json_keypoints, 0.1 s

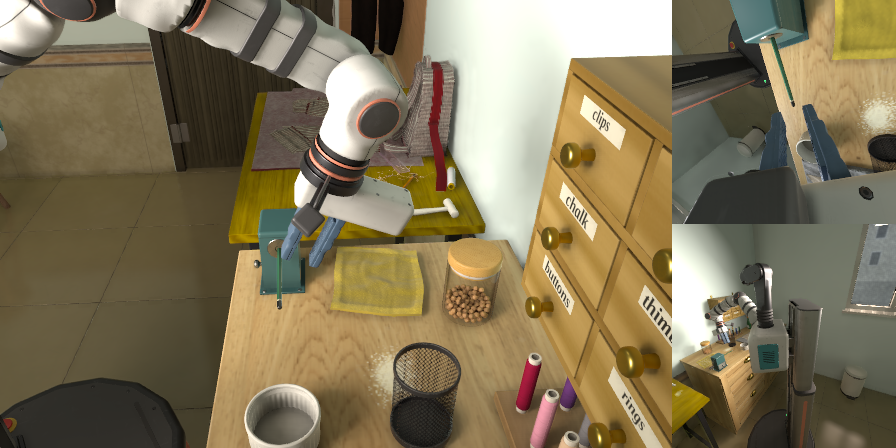R 358 -404 146, -28 30 -91, 80 -45 -40, 24. Camera 100 -870 533, 47 69 -56, 82 -58 -2
{"arm": {"points": [391.9, -440.4, 254.8, 340.3, -394.2, 154.3, 375.5, -414.0, 136.8]}}

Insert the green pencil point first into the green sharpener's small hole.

{"arm": {"points": [392.7, -442.1, 256.2, 340.7, -396.0, 155.9, 375.8, -415.7, 138.3]}}
